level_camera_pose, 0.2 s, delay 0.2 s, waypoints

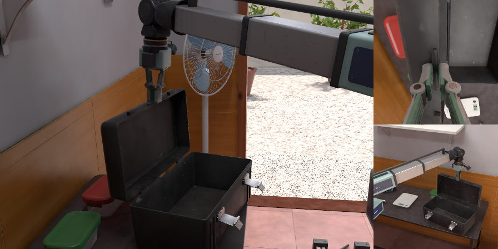R -96 276 1151, -7 100 4, 91 8 -40, 8. Base. Camera 625, -1 30 96, 100 3 0
R476569538493600504591508460008 B500500500

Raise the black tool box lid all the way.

R467571541503600498592496461000 B501500500
